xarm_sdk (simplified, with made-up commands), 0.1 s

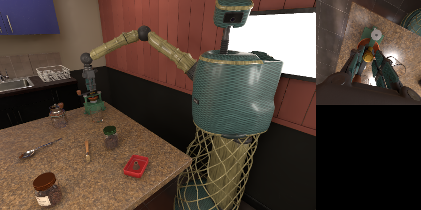R 826 -554 201, 1 0 -100, -49 87 0, 32. Base. Camera 730 838 637, -29 -86 -41, -95 32 0
arm.set_servo_cartesian([826.5, -554.5, 200.7, -179.8, 0.4, -150.8])
arm.set_gripper_position(244)
base.move(0.0, 0.0, 0.0)

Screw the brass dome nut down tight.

arm.set_servo_cartesian([826.3, -554.5, 200.0, -179.9, 0.4, -127.8])
arm.set_gripper_position(298)
